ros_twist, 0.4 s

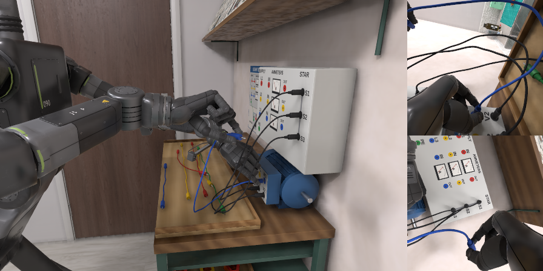R 533 -262 276, 74 -34 -57, 66 48 57, 2, tips 16 34 124, 16 57 126, 7 45 63, -10 43 56, -22 42 51. L 634 -118 93, 66 -19 -72, 0 97 -26, 0, tips 15 -36 124, 17 -56 126, 6 -44 70, -10 -40 62, -21 -39 55. Base. Camera 415 -754 418, 11 96 -28, 99 -11 -1

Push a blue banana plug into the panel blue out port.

right_twist: {linear: {x: -0.003, y: -0.001, z: 0.001}, angular: {x: 0.00, y: 0.00, z: 0.00}}
right_gripper: {position: 0.000}
right_thumb: {thumb_x: -0.004, thumb_y: 0.001, thumb_z: 0.000}
right_index: {index_x: 0.000, index_y: 0.000, index_z: 0.000}
right_middle: {middle_x: 0.000, middle_y: 0.000, middle_z: 0.000}
right_ring: {ring_x: 0.000, ring_y: 0.000, ring_z: 0.000}
right_little: {little_x: 0.000, little_y: 0.000, little_z: 0.000}
left_twist: {linear: {x: 0.028, y: 0.015, z: 0.002}, angular: {x: 0.00, y: 0.00, z: 0.00}}
left_gripper: {position: 0.000}
left_thumb: {thumb_x: 0.000, thumb_y: -0.001, thumb_z: 0.001}
left_index: {index_x: 0.002, index_y: 0.004, index_z: -0.005}
left_middle: {middle_x: 0.000, middle_y: 0.000, middle_z: -0.009}
left_ring: {ring_x: 0.000, ring_y: -0.001, ring_z: -0.008}
left_little: {little_x: -0.002, little_y: -0.001, little_z: -0.006}
cmd_vel: {linear: {x: -0.001, y: 0.000}, angular: {z: -0.002}}
